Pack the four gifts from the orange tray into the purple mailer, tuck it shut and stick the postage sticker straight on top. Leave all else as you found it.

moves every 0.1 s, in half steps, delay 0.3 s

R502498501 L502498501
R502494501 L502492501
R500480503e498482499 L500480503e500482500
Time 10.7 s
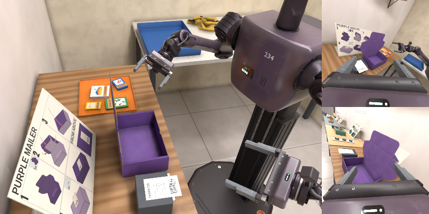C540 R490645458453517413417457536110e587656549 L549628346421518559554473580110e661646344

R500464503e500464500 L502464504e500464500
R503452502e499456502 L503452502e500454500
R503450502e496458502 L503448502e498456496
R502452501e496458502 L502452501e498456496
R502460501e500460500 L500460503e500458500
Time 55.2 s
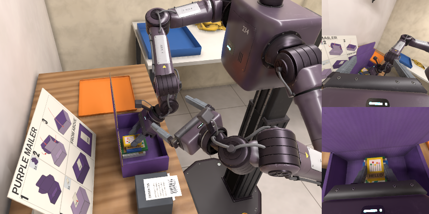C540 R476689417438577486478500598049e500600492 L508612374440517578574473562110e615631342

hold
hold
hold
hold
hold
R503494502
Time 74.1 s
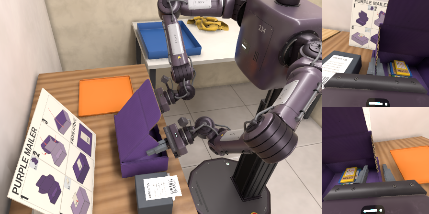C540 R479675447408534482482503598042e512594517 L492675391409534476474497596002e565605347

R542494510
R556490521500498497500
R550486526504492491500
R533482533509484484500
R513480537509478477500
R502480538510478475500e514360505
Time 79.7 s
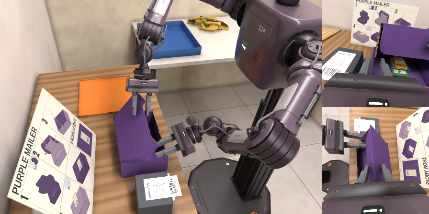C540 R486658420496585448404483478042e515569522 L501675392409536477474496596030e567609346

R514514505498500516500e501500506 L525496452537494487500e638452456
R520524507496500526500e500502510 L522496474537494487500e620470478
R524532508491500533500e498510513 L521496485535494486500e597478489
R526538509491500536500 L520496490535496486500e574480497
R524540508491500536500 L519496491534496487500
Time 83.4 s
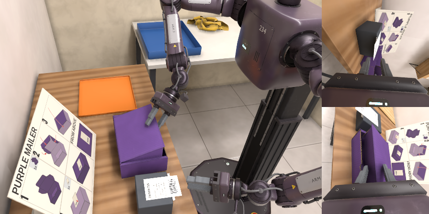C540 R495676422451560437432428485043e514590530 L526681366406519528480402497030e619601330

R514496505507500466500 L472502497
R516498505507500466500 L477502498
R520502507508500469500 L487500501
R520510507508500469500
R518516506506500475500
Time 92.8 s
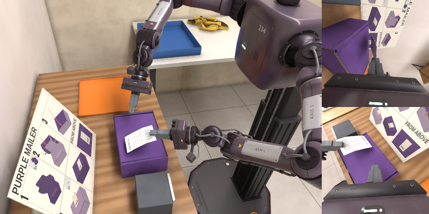C540 R476669435482577439404500529000e518589542 L494668409404519521480402496000e592615336

hold
hold
hold
hold
hold
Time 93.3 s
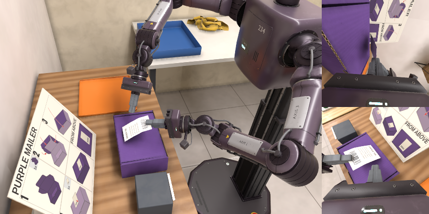C540 R476669435482577439404500529000e518589542 L491669421404519521480402496000e583623343

R502500501
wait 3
L507514500
R501500496 L512530501
R498510472 L513534502
R497518446 L510530503
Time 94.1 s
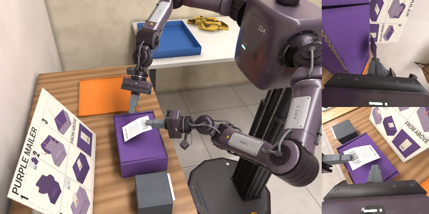C540 R475669435482577439404500529000e518589542 L491669421404519521480402496000e583623343

R498526424 L509528501
R497530419 L507522500
R499532440 L507514500
R502532467
R503528490
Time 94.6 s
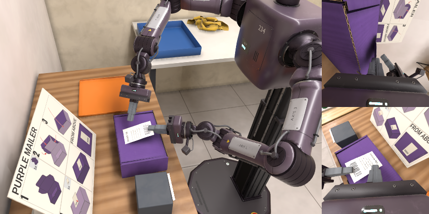C540 R474673424482577439404500529000e514592532 L493677421404519521480402496000e583627345

R502522501
R500512503
hold
hold
L502498501500500500513
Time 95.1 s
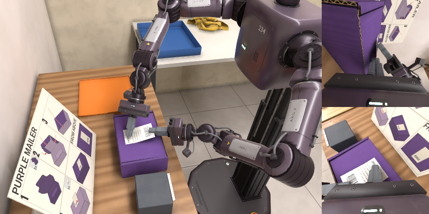C540 R474681415482577439404500529000e513598522 L494679421404519521480402496000e583628346

hold
hold
hold
hold
hold
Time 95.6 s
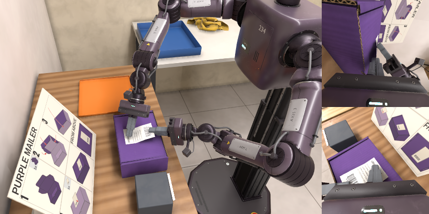C540 R474681415482577438404500529000e513598522 L493679421404519521480402495000e583628346

L506498499
L528494496
L551486488e521486481
L561472467e536466464
R504502501 L557458445
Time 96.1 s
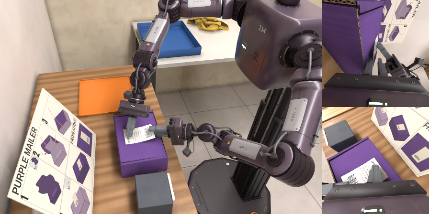C540 R474681415482576438404500529000e513598522 L494679421404519521480402496013e583628346

R515494503 L553450427
R527486507 L550446420
R537486510 L550444420
R542498513 L548442424
R532510511 L540452435
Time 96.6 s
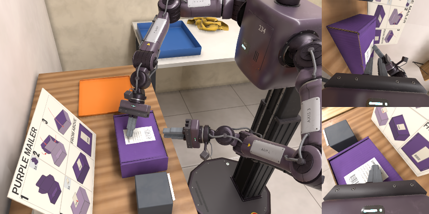C540 R475681415482577439404500529000e513598523 L508670409404519521480402496013e597618336

R514516508 L528466454
R503512502 L513482475
L503494492
hold
hold
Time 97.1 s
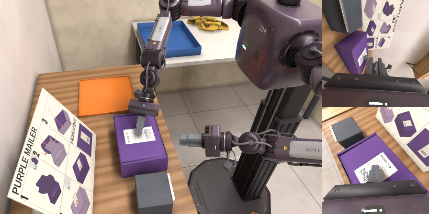C540 R483681417481577439404500529000e514598527 L520657390404519521480402496013e621597329

hold
R503504502
R514494505
R526486509
R537486510
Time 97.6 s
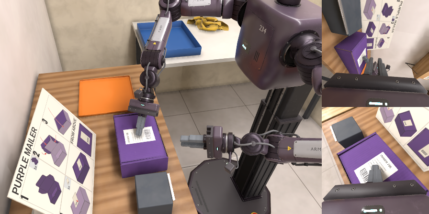C540 R483681417481577438404500529000e514598527 L520657389404519521480402496013e623596330

R543498512
R532510511
R514516505e500504497
R503510502
hold
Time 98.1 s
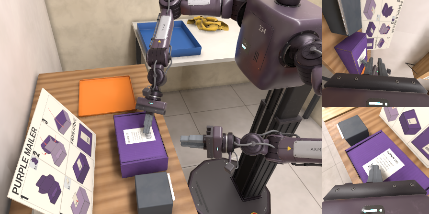C540 R491680419482577439404500529000e514597530 L520657389404519521480402495013e623596330

hold
hold
R503476507500502500540 L502498504500500500540
R502448514500504500540 L502498504500500500540
R497434538500510500540 L503498502500500500540
R496440566500518500540 L503498502500500500540
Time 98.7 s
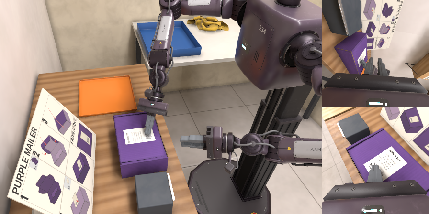C540 R492682419481576438404500529000e514598530 L520657389404519521480402496013e623596330

R495450585500522500540 L502498504500500500537
R494460590500524500539
R493464591500526500500e540476568
R493464591500526500500
R494464590500526500500
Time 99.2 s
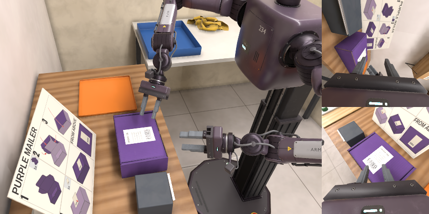C540 R491667432474577441409500541045e519591544 L520657389404519521480402495062e623596330

R496466588500524500500
R496472574500520500500
R497480555500516500500
R499488529
R499496509
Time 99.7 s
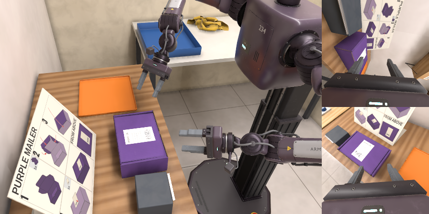C540 R489658456460576449421500561070e531586564 L520657389404519521480402495070e623596330

R500500500
hold
hold
hold
hold
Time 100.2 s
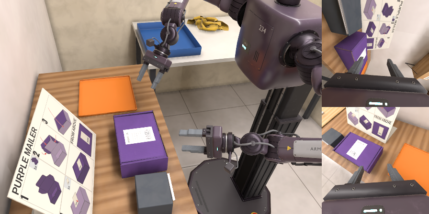C540 R488655463457576452425500567070e536586569 L520657389404519521480402495070e623596330

L504498501
hold
hold
hold
hold
hold
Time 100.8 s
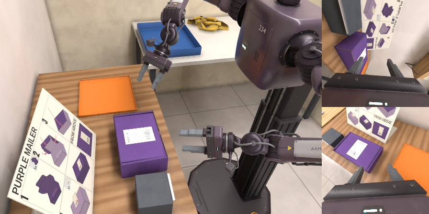C540 R488655463457576452425500567070e536586569 L520657389404519521480402495070e623596330

hold
hold
hold
hold
hold
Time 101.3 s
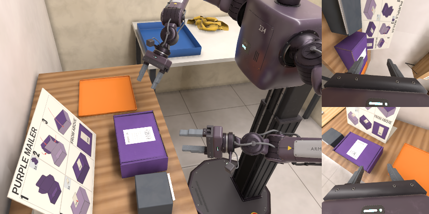C540 R488655463457576452425500567070e536586569 L520657389404519521480402495070e623596330

done
